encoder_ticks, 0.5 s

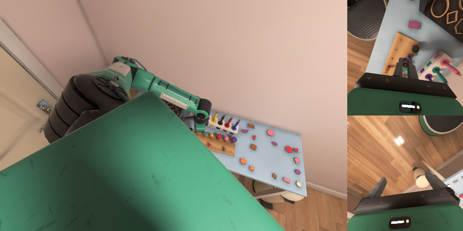R joints -36 104 -4 107 90 -48 21, 409 -560 255, 0 0 -100, 0 100 0, 110. L joints 38 53 -77 105 52 -70 16, 441 286 100, -1 1 -100, 63 78 0, 13. Torso joints 866. Base. Head 52 57. Camera 97 54 864, 33 43 -84, 79 -62 0
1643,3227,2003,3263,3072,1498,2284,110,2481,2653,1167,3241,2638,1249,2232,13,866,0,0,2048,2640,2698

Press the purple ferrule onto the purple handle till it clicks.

1651,3226,1996,3265,3072,1497,2284,110,2615,2605,1188,3077,2768,1202,1884,0,865,0,0,2048,2640,2698
